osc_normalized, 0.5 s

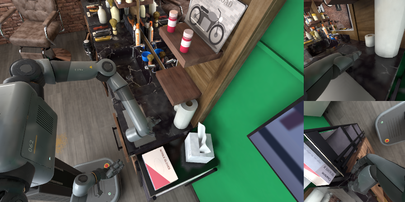R 331 -61 900, 90 44 0, 0 0 -100, 24, tips 17 26 124, 25 67 124, 6 67 125, -14 67 121. L 562 98 922, 39 -9 -92, -34 -94 -5, 4, tips 71 -87 86, 29 -105 120, 6 -110 128, -18 -107 121. Camera 411 -299 1851, 18 54 -83, 96 -26 4

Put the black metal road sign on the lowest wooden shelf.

[0.000, 0.000, 0.000, 0.000, 0.000, 0.000, 0.50, 0.000, 0.000, 0.000, 0.000, 0.000, 0.000, 0.000, 0.000, 0.000, 0.000, 0.000, 0.000, -0.391, -0.042, -0.003, 0.000, 0.000, 0.000, 0.93, 0.000, 0.000, 0.000, 0.000, 0.000, 0.000, 0.000, 0.000, 0.000, 0.006, 0.014, 0.004]
